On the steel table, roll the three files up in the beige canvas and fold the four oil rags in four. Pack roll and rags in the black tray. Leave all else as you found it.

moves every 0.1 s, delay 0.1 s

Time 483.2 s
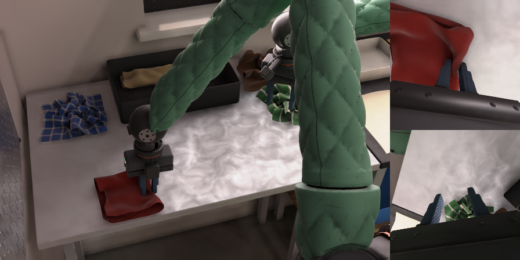C542 R557706504500600500412500548050e679624490 L470738457494600497596507528017e551584449

L497501498
L498501497500500500495
L499501498
hold
hold
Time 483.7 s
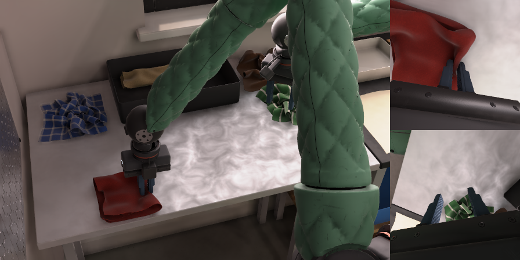C542 R557706504500600500412500548050e679624490 L469738456494600498596506528011e550584449

L500501498500500500496
hold
hold
hold
L501501499501500500497
hold
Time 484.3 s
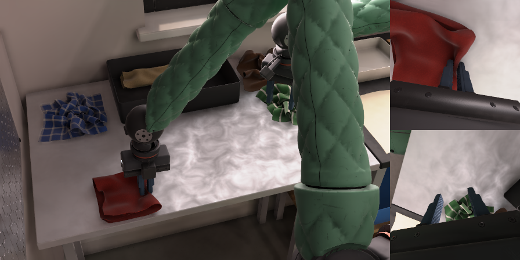C542 R557706504500600500412500548050e679624490 L469738456494600498596507528009e550584449

L501501499500500500497
L501501499500500500497
L501501499500500500497
L501501498501500500497
L501501498501500500497
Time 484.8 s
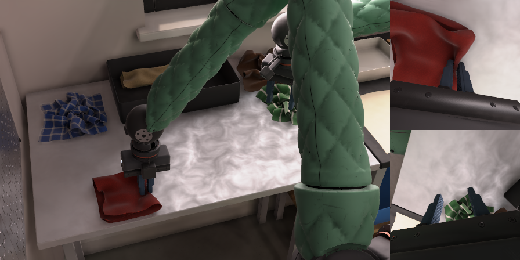C542 R557706504500600500412500548050e679624490 L469738456494600498596507528009e550584449

L501501498500500499497
L501502499500500499497
hold
hold
L501492500
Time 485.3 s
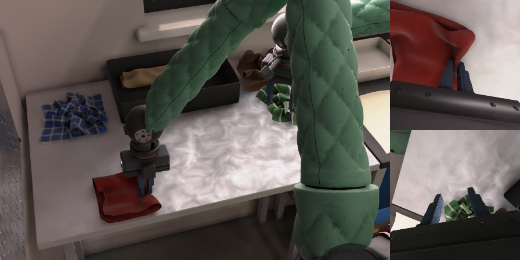C542 R557706504500600500412500548050e679624490 L469738456494600498596506528009e550584449

L501481502501500500500
L500470506501500500497
L499463509501500500497
L498459512
L497459514
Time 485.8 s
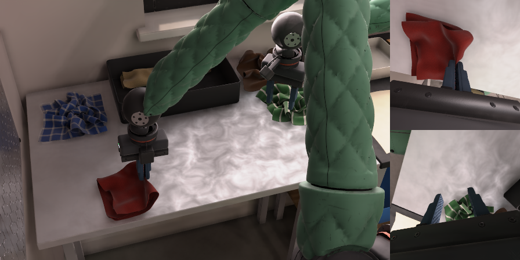C542 R557706504500600500412500548050e679624490 L468723460494600499596506528004e561580445

L496461516
L496463517
L496464521
L497466524
L497469527
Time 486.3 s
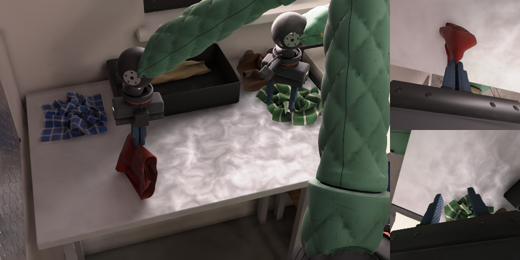C542 R556706504501600500412500548050e679624490 L465704471495600499596506528004e571579444

L497472530
L496474533
L497477534
L497478534
L497479534
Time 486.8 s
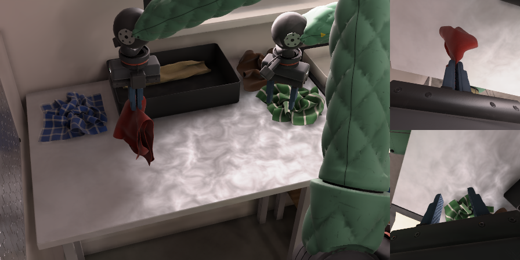C542 R556706504501600500412500548050e679624490 L463692489495600498596506528004e574583447

L497480536e491511514
L497483536e489513515
L496486537
L497490537
L497493539
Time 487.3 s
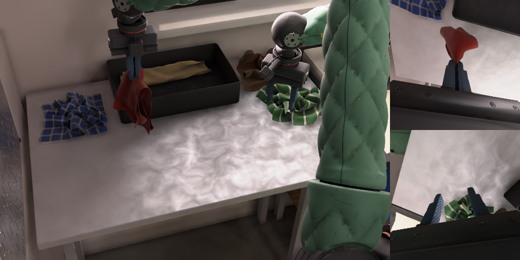C542 R556706504500600500412500548050e679624490 L461684509495600498596505528004e571588453

L496495539
L496496540
L496497539501500500500
L497498540e478522521
L497499539
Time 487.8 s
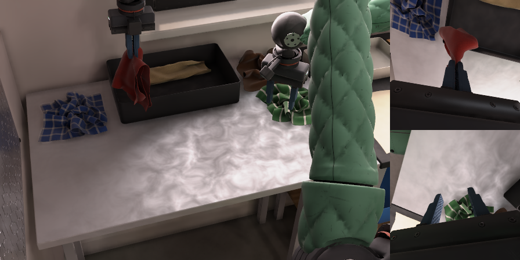C542 R556706504500600500412500548050e679624490 L459683531495600498596505528004e564596461

L497505537
L497512533
L499520521
L501524508
L501520500
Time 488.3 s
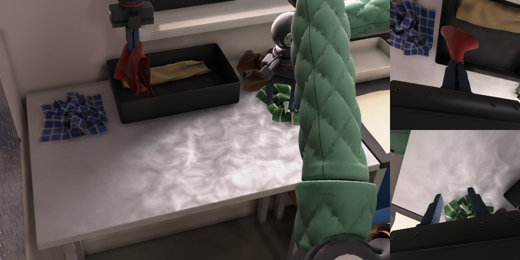C542 R556706504501600500412500548050e679624490 L457692546495600499596505528004e558606469

L501513498
L501506498
hold
hold
hold
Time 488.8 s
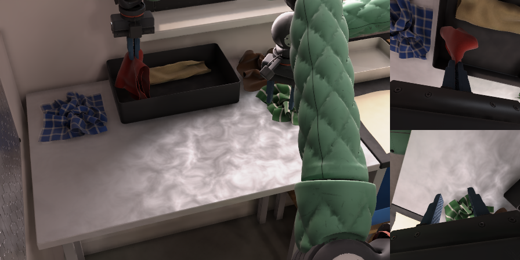C542 R557706504500600500412500548050e679624490 L457696545495600499596505528004e558607470

hold
hold
hold
hold
L501498499499500503500
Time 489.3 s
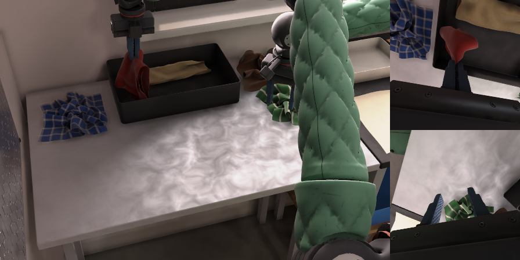C542 R557706504500600500412500548050e679624490 L457696545495600499596505528004e558607470

L500499499498500507500
L500501499497500511500
L500502498496500513500
L500502498496500514500e519524514
L500504498496500513500
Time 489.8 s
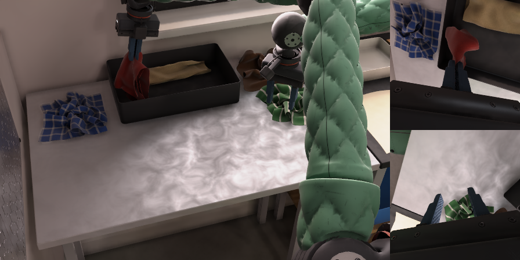C542 R557706504500600500412500548050e679624490 L457698545476597494593524528004e569613473

L502507499496500513500
L505510500497500511500e515525512
L508514501498500508500e506515507
L509513501499500505500e498507504
L511514502499500503500e496505504
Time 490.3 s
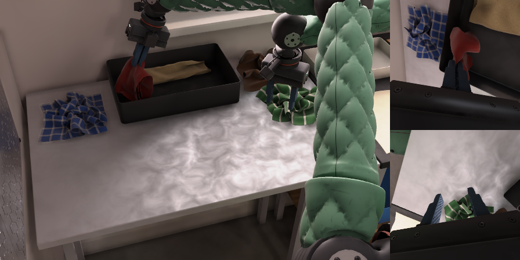C542 R557706504500600500412500548050e679624490 L459705546461591489588541526004e577618475

L513513502e494504503
L514513503500500501500e492503503
L515512503e492502502
L515511503e491502503
L515511503e491503503
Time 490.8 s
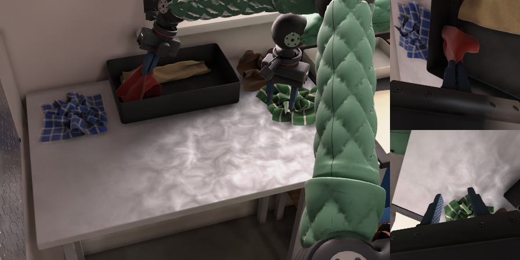C542 R557706504500600500412500548050e679624490 L466713548459591489587542526004e576614473

L513509503e492506505
L511508502e493507505
L509506501e492507505
L507504501e492507505
L504500500
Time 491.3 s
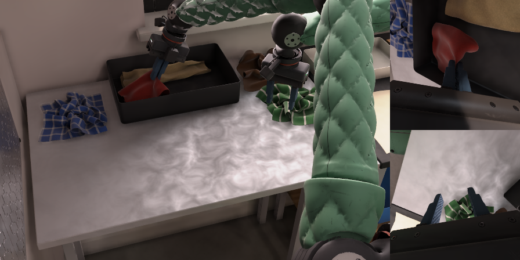C542 R557706504500600500412500548050e679624490 L471718549459591489587542526004e574612472

hold
hold
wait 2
L503502500500500499500
L506506501501500497500
L509510501502500494500
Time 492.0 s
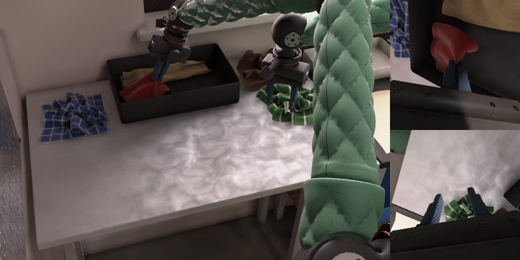C542 R557706504500600500412500548050e679624490 L472719550461592489588540526004e573612472

L510512501502500493500e487510507
L510514502502500493500e488513509
L511516502502500493500
L510514502502500495500
L509514501502500496500
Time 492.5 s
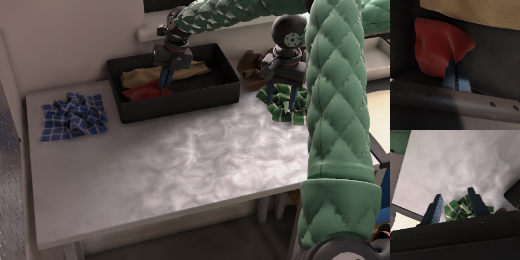C542 R557706504500600500412500548050e679624490 L477728551473596492592528527004e568612473

L508513501501500497500
L506511500501500498500
L505507500e489510507
L504505500500500499500e486508506
hold
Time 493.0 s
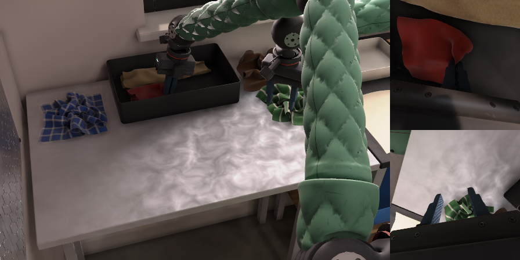C542 R557706504500600500412500548050e679624490 L480734552476597493593525528004e565613473

L501500499
hold
hold
L501499499501500500522
L501499499
hold
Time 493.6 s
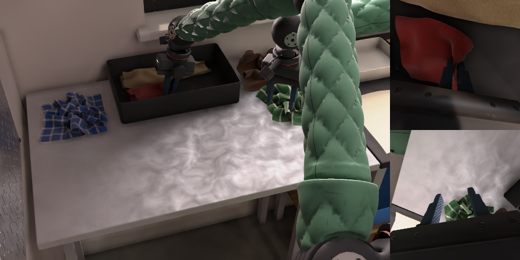C542 R557706504500600500412500548050e679624490 L480734552477597494593524528026e564612473

hold
hold
hold
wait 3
L503493500500500497500
L505486501501500495500e489502501
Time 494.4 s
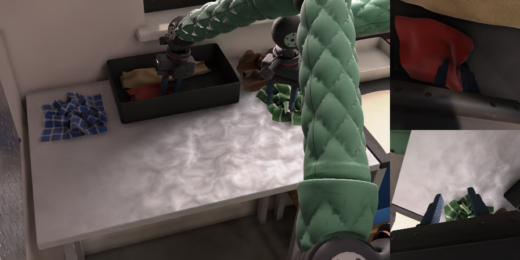C542 R557706504500600500412500548050e679624490 L480734552478597494593523528026e563612473

L506478501503500493500e488498499
L506475500503500491500e488497498
L503472498502500492500e490498499
L501473497502500493500e496502502
L497474496502500495500e500505504
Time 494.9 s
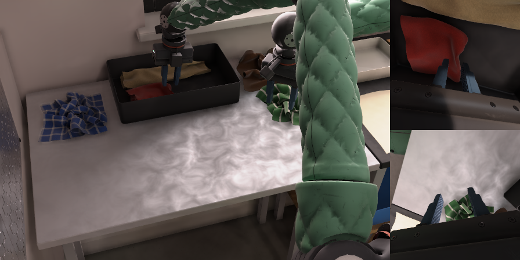C542 R556706504501600500412500548050e679624490 L482722552492600498596509528026e561605469

L494475494501500496500e501507505
L492476492501500497500e501509506
L490477491501500498500e502510506
L490476490500500498500e501511507
L490477490500500498500e500510508
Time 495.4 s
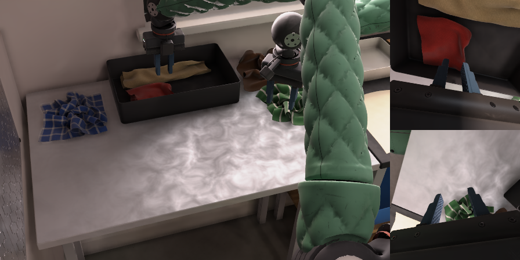C542 R557706504500600500412500548050e679624490 L477710549497600500596503528026e564604468

L492479492501500498500e497508506
L493482493e497509507
L494486494500500499500e498512509
L497489496500500499500e498513510
L499494497e497512508
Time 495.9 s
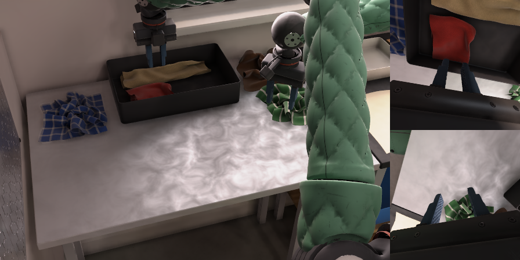C542 R557706504500600500412500548050e679624490 L473702546500600500596500528026e566605468

Le496511507
hold
hold
L500504500500500500526
L499512501
L499520503
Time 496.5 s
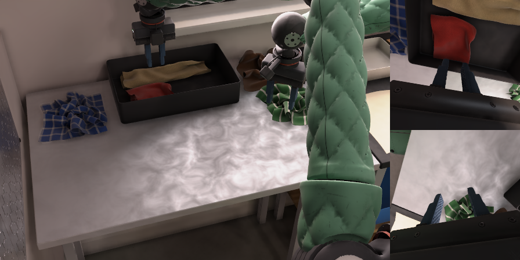C542 R557706504500600500412500548050e679624490 L472703546500600500596500528026e565606469

L498525505
L498526505
L498526504
L499525504
L499525504e493528517
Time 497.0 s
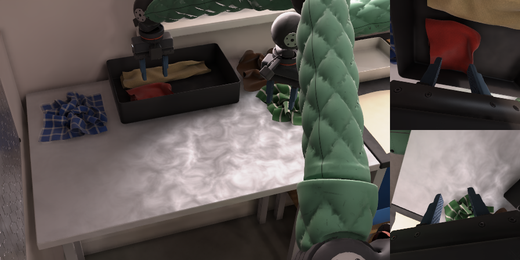C542 R556706504501600500412500548050e679624490 L471717549501600500596499528052e562614474

L500527502e494529517
L501526501
L501523500
L501520500e487516508
L501514499e486512506
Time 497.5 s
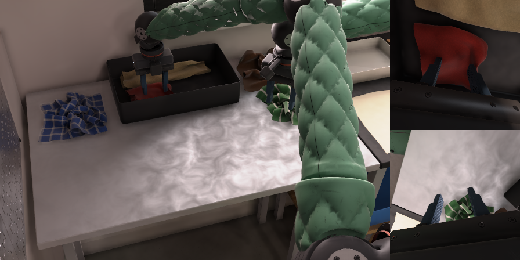C542 R557706504500600500412500548050e679624490 L470732550500600500596500528052e560621478

L500509499
L501503499
hold
hold
hold
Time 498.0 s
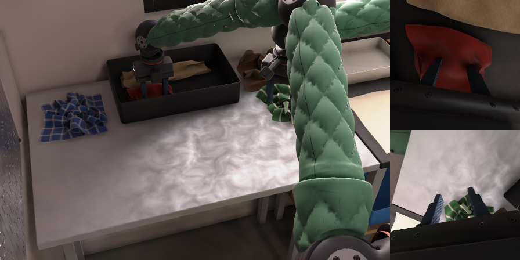C542 R557706504500600500412500548050e679624490 L470736550500600500596500528052e559622479

hold
L501499499500500500540
L501500499500500500540
L501500499500500500540
L501499499500500500540
L501498499500500500532
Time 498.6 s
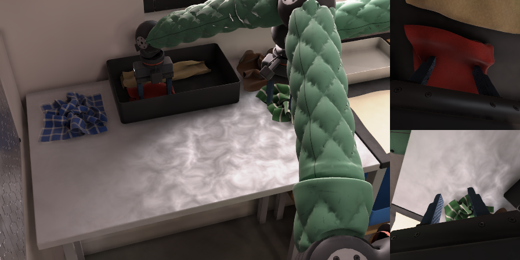C542 R557706504500600500412500548050e679624490 L470736550500600500596500528091e559622479

hold
hold
hold
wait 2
L501491499
L501481499e504508504
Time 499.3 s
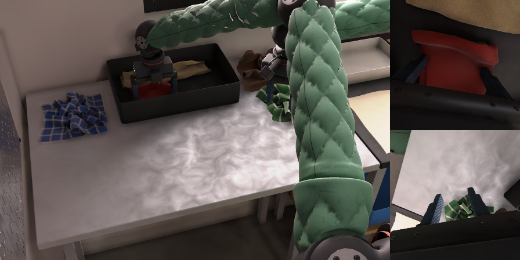C542 R556706504501600500412500548050e679624490 L470736550501600500596499528107e559622479

L501471499501500501500e509508504
L501465499e508506503
L498462499e501500500
L496463498
L495464496
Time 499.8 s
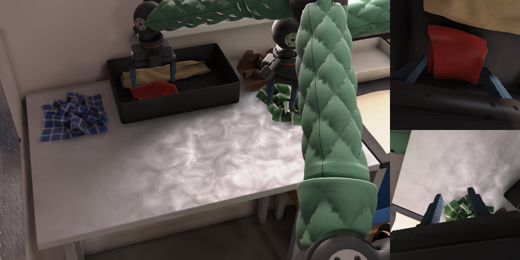C542 R557706504500600500412500548050e679624490 L469719550500600501596500528107e564617476

L495463497
L496467497
L497472498
L498478498
L499484498
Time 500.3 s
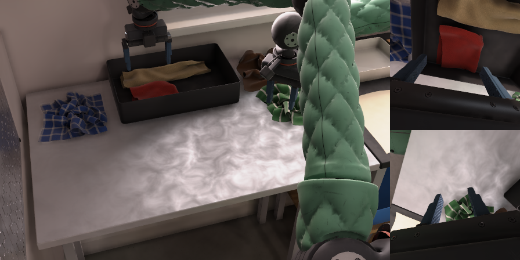C542 R557706504500600500412500548050e679624490 L467703549500600501596500528107e564612473

L500492498
hold
L501498499
hold
R501498499500501500493 L501498498500500500493
R501499500500504500500 L501498493500501500500
R501500502500508501500 L500497486500502500500
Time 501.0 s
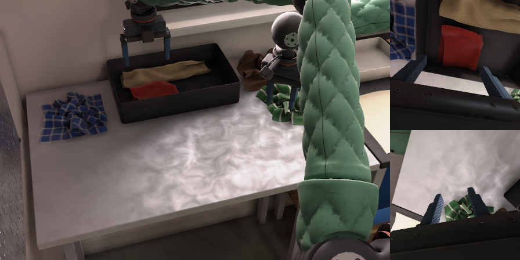C542 R556706504501600500413501549050e679624489 L466702549500600501596500528106e564611472

R502501504501512501493 L499497479500504500493
R502501505501515500493 L498497474500504500500e496495497
R501501505500517500494 L498498471500504500493e496494496
R501501506500517500500 L497498470500505500500e497495497
R502502506500517500500 L497498471499505500493e497497498
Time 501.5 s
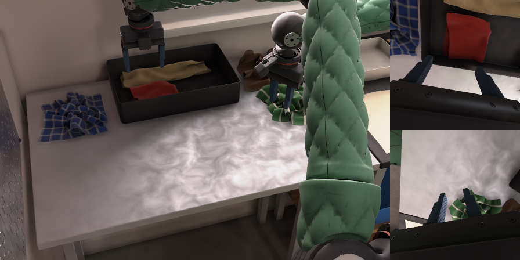C542 R557708507500600500428500569033e678622489 L465701537500600501598500522085e565604467

R501502505500517500500 L497497473499504500500e496497498
R501502505500517501500 L498497477500503500493e496499499
R501501506500517501500 L499498482500503500500e496501501
R502501506500516500500 L500498487499503501493e496503502
R502502506500516500500 L500498489e496504503
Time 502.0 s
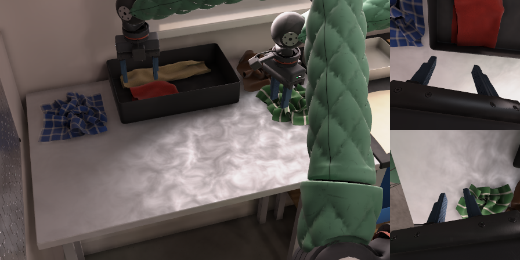C542 R557709510500600500453500588033e677620488 L463701525500600500599500515064e565599463

R502503506500517500500 L500499489500501500493e496504504
R501503506501517500500 L500498489500502500500
R501503505501517500500 L500499489500502500493
R502504505500517500500e493503501 L500499489500502500500
R502504507500517501500e493503501 L501499488500502500493
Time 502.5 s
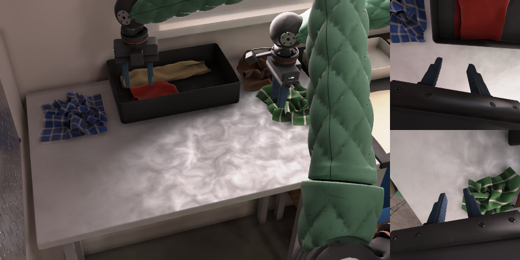C542 R557712514500600500482500598033e675618486 L462702520500600500599500512050e565597462

R502504507500516501500 L501499488500502500500
R502505506500516500500 L501499488500502500493
R501506506500517500500 L500499488500502500500
R501507506500517500500 L500500487500502500497
R502507507500516500500 L501501486500503500500
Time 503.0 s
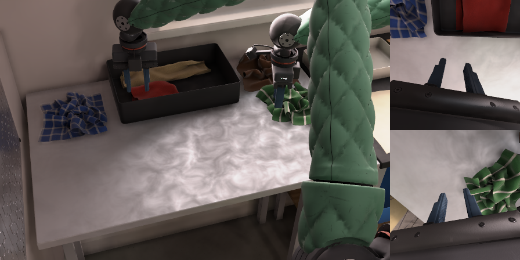C542 R557715518500600500514500599033e673617486 L462702514500600500600500508033e565594460

R502507507501516500500 L501501482500504500500
R503507507501517500500 L501502477500505500500
R502507507500517500500e490505502 L500503475500505500500
R502507507500516500500 L501503476500505500500
R502507506500514500500 L500502478500504500500
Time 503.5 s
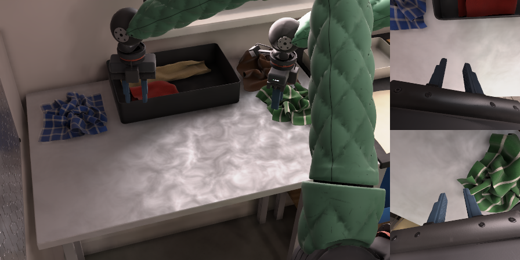C542 R558720522500600500543500590033e670616485 L462704503500600500600500500033e564590455

R501506505500513500500 L501502481500504500500
R502504504500510500500 L501501485
R502502502501507500500 L501500489500502501500
hold
R501498499
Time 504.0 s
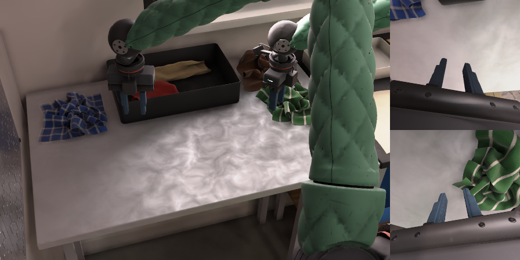C542 R558723525500600500560500580033e668616485 L461706496500600500600500494033e564587453

hold
L501498499
R501500500500501501500
R501504500500504500500
R502509500500508500500
R502516501501511499500
